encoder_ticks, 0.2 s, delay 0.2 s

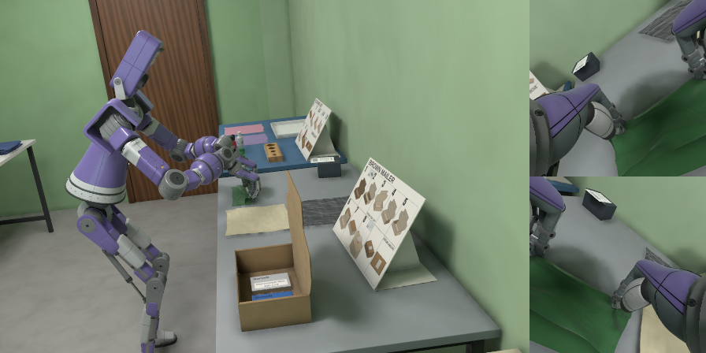R joints 64 27 -54 96 17 -76 53, 562 -89 31, 1 0 -100, 100 -1 1, 0, tips 14 42 125, 20 48 125, 4 52 126, -13 47 122. L joints 58 20 -43 95 12 -77 42, 566 81 31, 1 0 -100, -100 2 -1, 0, tips 14 -38 124, 21 -49 125, 4 -49 125, -12 -47 122. Torso joints 444. Base. Camera 483 -2033 779, 7 94 -33, 99 -10 -9
2777,2354,1434,3143,2246,1184,2651,0,14,42,125,20,48,125,4,52,126,-13,47,122,2705,2279,1560,3128,2190,1167,2529,0,14,-38,124,21,-49,125,4,-49,125,-12,-47,122,444,0,0,2048

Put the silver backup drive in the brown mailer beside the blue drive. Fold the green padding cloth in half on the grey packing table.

2804,2370,1441,3200,2259,1135,2660,0,18,75,108,19,30,117,5,41,120,-13,47,122,2721,2286,1572,3188,2192,1113,2529,0,19,-70,109,19,-31,116,5,-40,120,-12,-46,122,444,0,0,2048
